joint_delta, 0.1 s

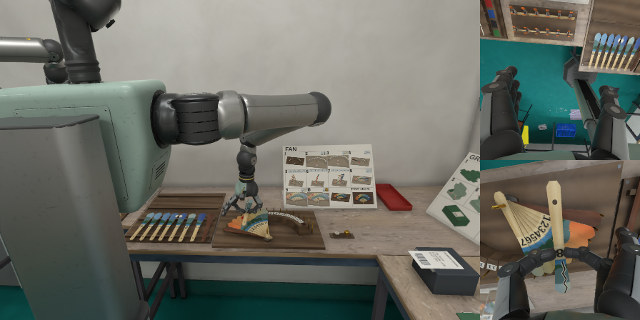R joints 88 60 -116 115 -63 -11 55, 420 -302 74, 1 5 -100, 5 100 5, 8, tips 0 -14 129, 23 89 139, 0 12 131, -23 95 135. L joints 161 55 -143 119 -84 35 -132, 418 358 416, -1 0 -100, 0 -100 0, 126, tips 0 76 145, 23 -74 147, 0 -74 147, -23 -74 147. Torso joints 823. Base. Camera -510 -392 632, 94 11 -33, 10 -99 -5

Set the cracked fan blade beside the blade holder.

R486411519510486487585492t500503499i500501500m500495498r500500500 L502500501501498502500500 T499 B500500500
